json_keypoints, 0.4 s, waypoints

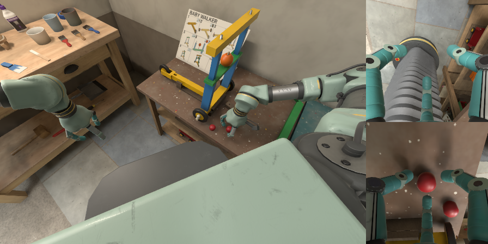R 312 -372 26, 0 0 -100, 8 100 0, 50, tips 0 -33 147, 29 17 146, -29 17 146. L 453 217 148, 0 0 -100, 94 -33 0, 70, tips 0 43 147, 37 -21 146, -36 -21 147. Base. Camera 89 -26 648, 48 -19 -86, -37 -93 0
{"right": {"points": [312.3, -371.9, 146.1, 308.9, -407.4, 26.2, 314.9, -337.3, 25.9], "thumb": [0.0, -33.3, 147.1], "index": [28.7, 16.7, 146.2], "middle": [-28.7, 16.7, 146.2]}, "left": {"points": [452.5, 217.4, 268.1, 494.8, 202.2, 148.1, 410.3, 232.1, 148.0], "thumb": [0.0, 43.4, 147.0], "index": [37.3, -21.4, 146.4], "middle": [-36.5, -21.0, 146.6]}, "base": [0.0, 0.0, 0.000]}

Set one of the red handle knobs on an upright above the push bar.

{"right": {"points": [312.1, -372.3, 140.9, 309.0, -407.2, 21.1, 314.9, -338.5, 20.8], "thumb": [0.0, -30.3, 146.6], "index": [27.3, 15.8, 146.3], "middle": [-27.3, 15.8, 146.2]}, "left": {"points": [452.3, 217.8, 268.3, 494.9, 202.4, 148.4, 409.9, 232.5, 148.2], "thumb": [0.0, 43.7, 147.0], "index": [37.4, -21.3, 146.3], "middle": [-36.7, -21.1, 146.7]}, "base": [0.1, -0.1, 0.000]}
